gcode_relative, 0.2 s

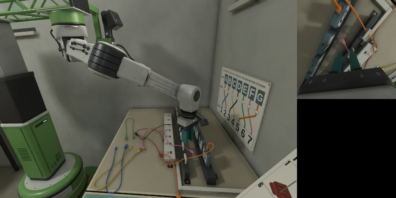R 862 -130 94, 0 0 -100, -74 -68 0, 22. Base. Camera 751 -680 514, -10 93 -36, 99 9 -6

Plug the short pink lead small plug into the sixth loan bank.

G91 G1 X1.8 Y-1.3 Z0.3 A0.0 B0.3 C-15.2 S40.1
